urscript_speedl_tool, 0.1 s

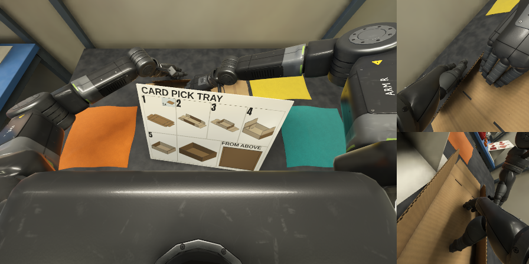R 6 557 422, 3 97 25, -99 1 11, 96, tips 15 -12 123, 21 104 124, 4 106 125, -12 107 122, -28 104 102. L -118 545 476, 9 99 -7, -39 -3 -92, 0, tips 64 -95 80, 23 -80 106, 5 -84 111, -13 -79 106, -32 -69 91. Base. Head 0 66. Camera 573, 0 92 39, 100 0 0

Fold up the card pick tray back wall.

speedl(in_tool([-0.003, 0.001, 0.003, 0.00, 0.00, 0.00]), a=5) # right
rq_move(24) # right
set_thumb([0.000, 0.000, 0.000]) # right
set_index([0.000, 0.000, 0.000]) # right
set_middle([0.000, 0.000, 0.000]) # right
set_ring([0.000, 0.000, 0.000]) # right
set_little([0.000, 0.000, 0.000]) # right
speedl(in_tool([-0.021, -0.040, -0.033, 0.00, 0.00, 0.00]), a=5) # left
rq_move(255) # left
set_thumb([0.000, 0.000, 0.000]) # left
set_index([-0.004, 0.000, -0.009]) # left
set_middle([0.000, 0.000, 0.000]) # left
set_ring([0.000, 0.000, 0.000]) # left
set_little([0.000, 0.000, 0.000]) # left
set_base([0.000, 0.000, 0.00])
set_head([0.00, 0.00])
